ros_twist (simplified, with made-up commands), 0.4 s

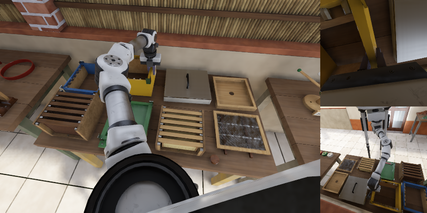R 907 -142 120, 0 -2 -100, -37 -93 2, 16. Base. Head -15 54. Camera 241 -19 708, 56 -15 -81, -26 -97 0

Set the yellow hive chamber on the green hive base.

twist: {linear: {x: -0.002, y: 0.000, z: 0.046}, angular: {x: 0.00, y: 0.00, z: 0.00}}
gripper: {position: 0.000}
cmd_vel: {linear: {x: 0.000, y: 0.000}, angular: {z: 0.000}}
head: {pan: 0.00, tilt: 0.00}
